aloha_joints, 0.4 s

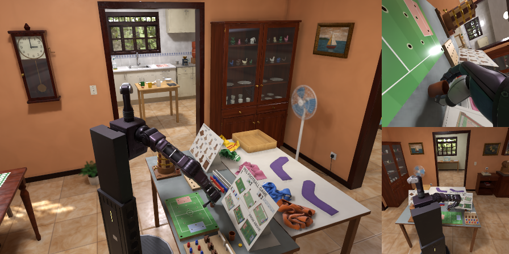R joints 4 73 -61 66 6 41 17, 319 -436 34, 38 -2 -92, 45 88 16, 30, tips 12 15 105, 20 57 106, 5 58 106, -8 34 55, -18 33 50. Torso joints 789. Base. Camera -797 -1216 1127, 70 60 -38, 64 -76 -2
[0.071, 1.275, -1.060, 1.143, 0.109, 0.724, 0.294, 0.37, 0.012, 0.015, 0.105, 0.020, 0.057, 0.106, 0.005, 0.058, 0.106, -0.008, 0.034, 0.055, -0.018, 0.033, 0.050, 0.789, 0.000, 0.000, 0.000]

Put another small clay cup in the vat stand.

[0.067, 1.287, -1.058, 1.160, 0.114, 0.718, 0.294, 0.16, 0.014, 0.031, 0.102, 0.019, 0.051, 0.104, 0.006, 0.051, 0.103, -0.008, 0.034, 0.052, -0.018, 0.033, 0.048, 0.789, 0.000, 0.000, 0.000]
